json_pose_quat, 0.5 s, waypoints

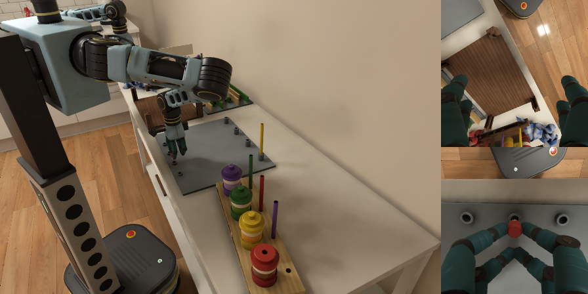R 282 -189 58, 0 0 -100, 39 92 0, 12, tips 18 -14 130, 19 14 130, -19 5 130, -19 -6 130. L 395 234 297, 4 3 -100, -62 78 0, 112, tips 19 66 131, 19 -66 131, -19 -66 131, -19 66 131. Base. Camera -285 -974 707, 60 58 -55, 68 -73 -5
{"right": {"position": [0.282, -0.189, 0.058], "rotation": [0.000, -0.197, -0.980, 0.002], "gripper": 0.012, "thumb": [0.018, -0.014, 0.130], "index": [0.019, 0.014, 0.130], "middle": [-0.019, 0.005, 0.130], "ring": [-0.019, -0.006, 0.130]}, "left": {"position": [0.395, 0.234, 0.297], "rotation": [0.022, -0.329, 0.944, 0.008], "gripper": 0.112, "thumb": [0.019, 0.066, 0.131], "index": [0.019, -0.066, 0.131], "middle": [-0.019, -0.066, 0.131], "ring": [-0.019, 0.066, 0.131]}, "base": [0.000, 0.000, 0.000]}

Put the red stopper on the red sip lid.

{"right": {"position": [0.278, -0.364, 0.139], "rotation": [0.000, -0.196, -0.981, 0.001], "gripper": 0.000, "thumb": [0.018, -0.001, 0.125], "index": [0.019, -0.007, 0.120], "middle": [-0.019, -0.014, 0.119], "ring": [-0.019, 0.014, 0.119]}, "left": {"rotation": [0.022, -0.329, 0.944, 0.009]}}
